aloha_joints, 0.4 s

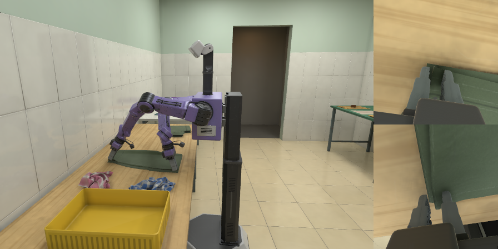R joints 91 -21 68 84 -49 -78 116, 228 188 29, -26 -1 -96, 6 -100 -1, 20. L joints 107 4 34 72 -78 -40 88, 669 93 38, 50 3 -87, 6 -100 0, 20. Torso joints 727. Base. Camera -32 1480 616, 14 -96 -24, -99 -14 -1
[1.863, 0.073, 0.598, 1.263, -1.358, -0.693, 1.532, 0.21, 1.580, -0.360, 1.189, 1.474, -0.854, -1.355, 2.031, 0.21, 0.727, 0.000, 0.000, 0.000]

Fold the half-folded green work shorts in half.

[1.870, 0.085, 0.592, 1.275, -1.361, -0.687, 1.527, 0.34, 1.577, -0.380, 1.190, 1.445, -0.843, -1.363, 2.026, 0.34, 0.727, 0.000, 0.000, 0.000]
